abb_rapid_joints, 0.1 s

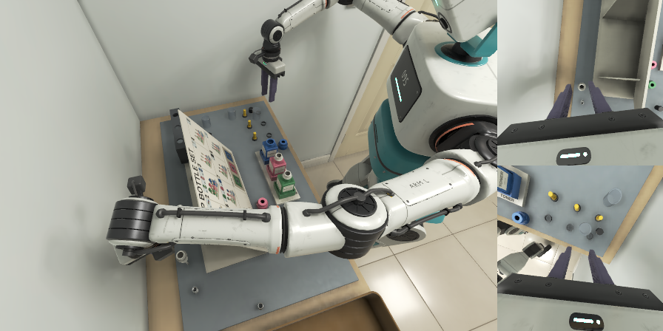R joints 109 38 -122 87 107 -72 -3, 520 -239 117, 0 1 -100, 71 -71 0, 43. L joints 100 40 -107 30 115 -84 -57, 633 457 193, 18 -18 -97, -71 -71 0, 42. Torso joints 366. Base. Camera 400 592 754, 15 -57 -81, -97 -23 -1
T_ROB_R: MoveAbsJ [108.9,38.0,-121.6,87.0,107.0,-71.6,-3.0], vmax, fine, tool0;
T_ROB_R: g_MoveTo 43.4;
T_ROB_L: MoveAbsJ [100.2,40.1,-106.6,29.9,114.8,-83.7,-56.6], vmax, fine, tool0;
T_ROB_L: g_MoveTo 42.0;
Set_torso [366.5];
Set_base [0.0,0.0,0.0];

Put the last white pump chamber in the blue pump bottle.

T_ROB_R: MoveAbsJ [109.0,38.0,-121.6,87.0,107.0,-71.6,-3.0], vmax, fine, tool0;
T_ROB_L: MoveAbsJ [100.2,41.1,-106.6,31.4,114.6,-83.3,-56.3], vmax, fine, tool0;
